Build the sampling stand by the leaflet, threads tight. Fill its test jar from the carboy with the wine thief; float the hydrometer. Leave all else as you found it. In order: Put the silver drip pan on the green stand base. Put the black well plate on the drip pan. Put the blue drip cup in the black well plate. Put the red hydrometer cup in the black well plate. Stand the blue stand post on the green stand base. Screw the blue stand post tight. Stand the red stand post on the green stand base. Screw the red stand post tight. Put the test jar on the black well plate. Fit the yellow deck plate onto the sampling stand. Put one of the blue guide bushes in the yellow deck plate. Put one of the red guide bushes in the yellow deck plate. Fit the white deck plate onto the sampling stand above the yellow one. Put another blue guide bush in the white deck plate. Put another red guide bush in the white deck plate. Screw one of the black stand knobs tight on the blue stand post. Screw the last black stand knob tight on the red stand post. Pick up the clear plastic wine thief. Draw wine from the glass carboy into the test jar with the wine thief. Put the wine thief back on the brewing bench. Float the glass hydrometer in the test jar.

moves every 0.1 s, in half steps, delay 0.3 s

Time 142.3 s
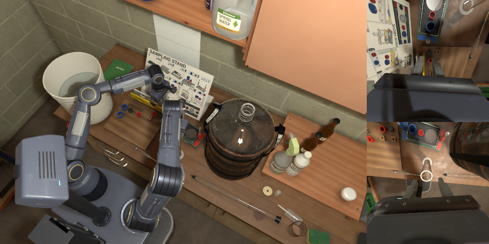C563 R482791387501600501594500466054e478713308 L463817447507600495444500417024e388756419

R500502500 L428562554503496507500e462528516
L435570547504496505500
L446564537502496504500
L460552527502496504500
L479536515
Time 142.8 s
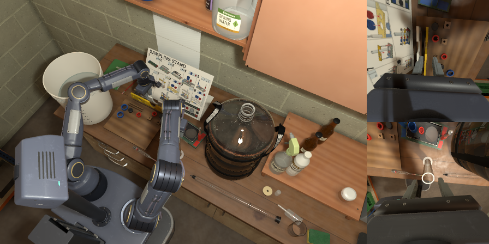C563 R482794387501600500594499466054e478714312 L441829464502600498447500415024e374760423

L492524505
L498514499
L499506497
hold
hold
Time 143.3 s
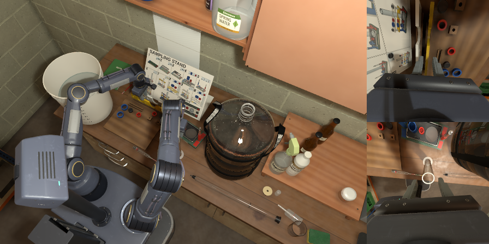C563 R482794387501600500594499466054e478714311 L434840469500600500449500414024e370765426

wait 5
R502500497
hold
hold
hold
R501516498
R503534499499500502500
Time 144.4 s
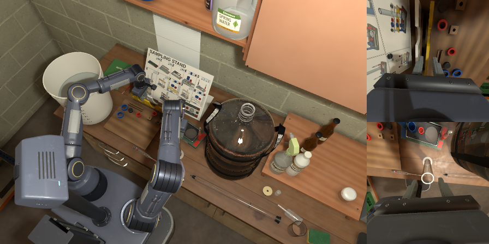C563 R482794387501600500594499466054e478714311 L434841469500600500449500414024e370765426

R501548498 L501500498
R499554497
R499548497 L499498497
R499534497502500501460
R499518497502500501460
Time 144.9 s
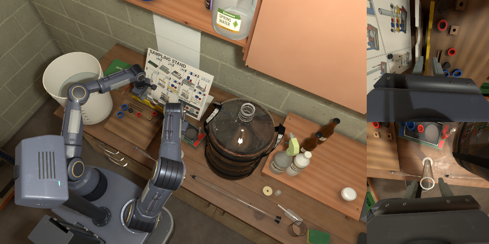C563 R483802387500600499594500466054e479715314 L434841469500600500449500414024e370765426

R499504497501500498460
L499498497
R499498497500500500460
R499498497500500500490
R498498499500500500490
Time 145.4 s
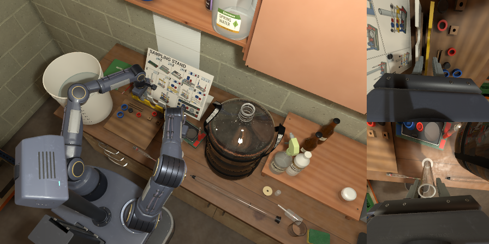C563 R483809387500600500594500466037e480716316 L434841469500600500449500414024e370765426

R498498499500500500490
hold
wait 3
R499470497
R502440501
R513434517
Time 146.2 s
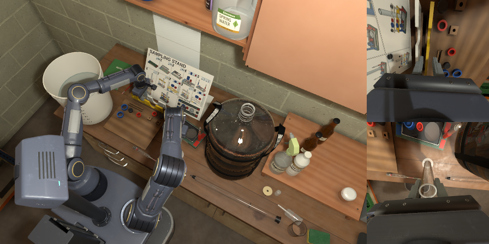C563 R483809387500600500594500466037e480716316 L434841469500600500449500414024e370765426

R524446537
R540468563
R551492580
R556500587
R554500584503498499500
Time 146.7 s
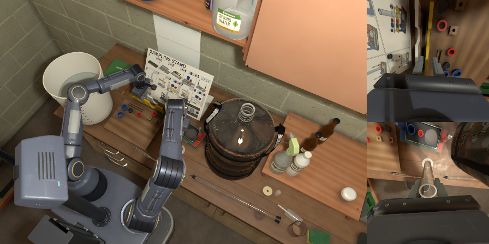C563 R485796392500600500594500466037e480716316 L434841469500600500449500414024e370765426

R544500568
R531502548
R516508527
R506514509
R501510498
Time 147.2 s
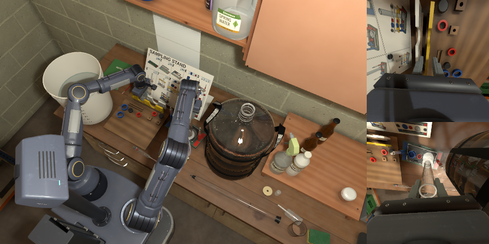C563 R499795413499600499594500467037e483727337 L434841469500600500449500414024e370765426

R499506497
hold
hold
hold
hold
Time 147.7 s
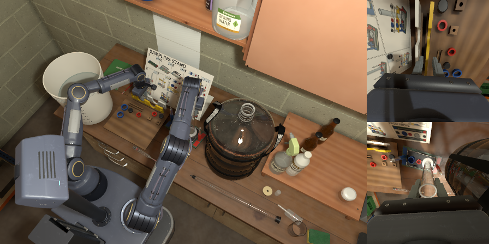C563 R502798417500600500594500467037e484731341 L434841469500600500449500414024e370765426

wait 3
R499504494
R499510494
R499512494
R500514496
R499512497
R499510497
